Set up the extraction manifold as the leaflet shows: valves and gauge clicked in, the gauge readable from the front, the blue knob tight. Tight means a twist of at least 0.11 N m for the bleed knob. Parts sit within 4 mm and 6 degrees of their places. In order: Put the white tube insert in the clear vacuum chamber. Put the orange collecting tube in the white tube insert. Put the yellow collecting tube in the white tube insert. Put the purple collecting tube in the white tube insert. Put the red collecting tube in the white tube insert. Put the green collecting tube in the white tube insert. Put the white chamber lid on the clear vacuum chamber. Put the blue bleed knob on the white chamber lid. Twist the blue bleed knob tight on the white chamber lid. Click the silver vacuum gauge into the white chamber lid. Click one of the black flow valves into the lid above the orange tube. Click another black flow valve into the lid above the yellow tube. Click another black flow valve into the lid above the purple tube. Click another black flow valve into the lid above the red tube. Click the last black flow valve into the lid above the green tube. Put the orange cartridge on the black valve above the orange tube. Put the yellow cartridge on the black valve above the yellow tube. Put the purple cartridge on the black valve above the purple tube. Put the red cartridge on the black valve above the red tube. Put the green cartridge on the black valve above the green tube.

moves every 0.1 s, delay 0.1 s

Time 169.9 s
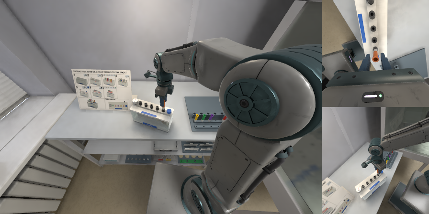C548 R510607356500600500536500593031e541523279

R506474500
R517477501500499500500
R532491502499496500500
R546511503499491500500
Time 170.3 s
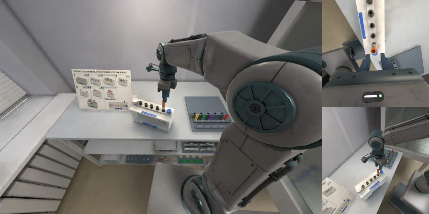C548 R515598357500600500535500594031e542523276

R556528504500487500500
R558537503500487500500
R558540503500488500500
R557542503500489499500
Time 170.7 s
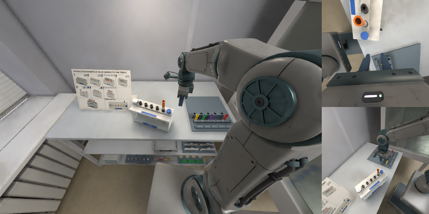C548 R537610358500600499519501598031e545523276

R556542503500489499505
R552540503500489500500
R544536502501490500500
R530528502
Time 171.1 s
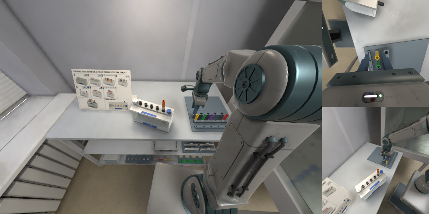C548 R559627359500600499503501600036e548524283

R516519500
R506508500
R502502500
hold
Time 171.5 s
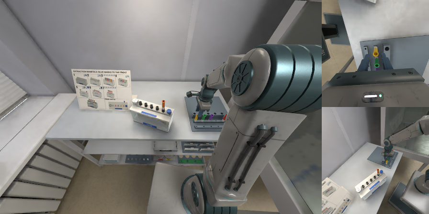C548 R565634359500600500500500600036e550526289

R500500500
hold
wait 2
R500510500
R501519501
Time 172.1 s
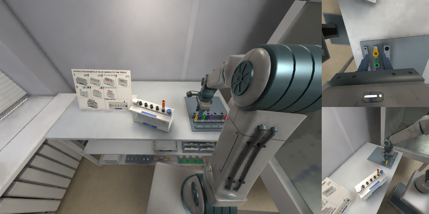C548 R565634359500600500500500600036e550526289

R501522501
R500517500
R500509499500499500500
hold
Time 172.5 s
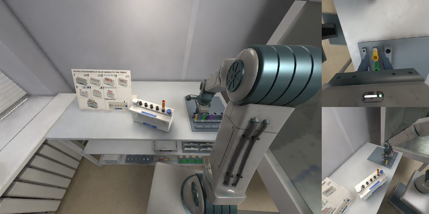C548 R565641360500600500500500600036e550527293

R500501500500500500500
R500500500500501500464
hold
hold
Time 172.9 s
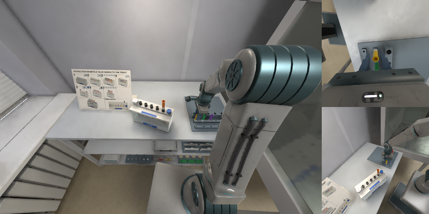C548 R565642359500600500500500600018e550528294

hold
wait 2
R499487501
R497473501
R488460503
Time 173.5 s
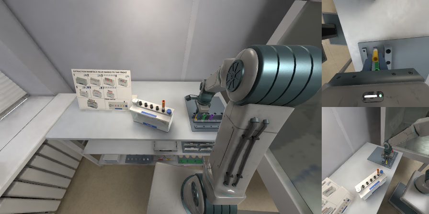C548 R565639359500600499500501600018e550527293

R476456505500501500500
R462456509500505500500
R452459510500510500500
R446464511499511500500
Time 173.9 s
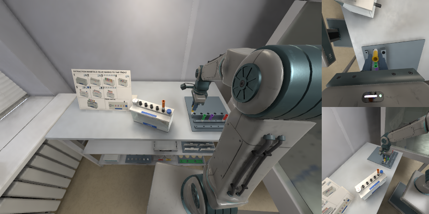C548 R554621362500600500505500600018e548524284

R444467512499511500500
R443469513500510500500
R442469512500510501500
R442470509500512501500
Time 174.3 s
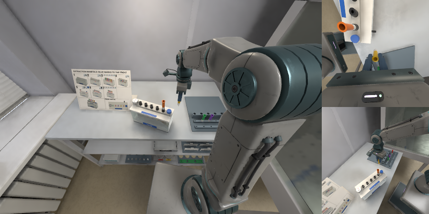C548 R531607367501600500521500598018e544524284

R443471506500513500500
R448475499500509500500
R456481490500505500500
R470495480
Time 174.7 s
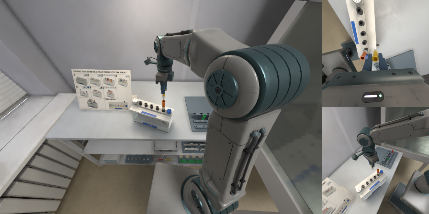C548 R508596368501600499535500594018e538526287

R482508474500501501500
R491517479500501501500
R497519490
R499513498
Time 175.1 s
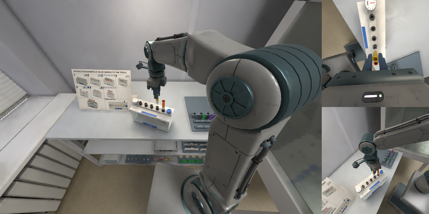C548 R501599360500600500537500593018e537525283

R500505500
hold
hold
hold
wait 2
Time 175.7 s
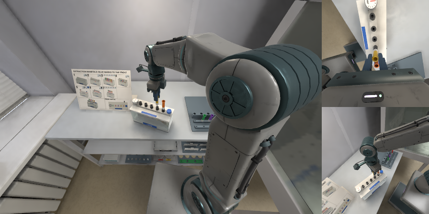C548 R501602360500600500537500593018e537525283

R500501500
R500503499
R500504499
R500505500
R500505500
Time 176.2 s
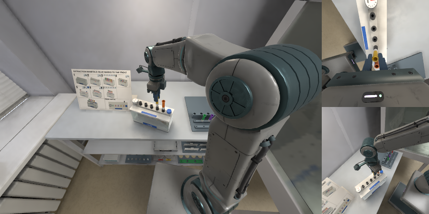C548 R501603360500600500537500593018e537525283

R500505500
R500504500
R501505500
R501505500
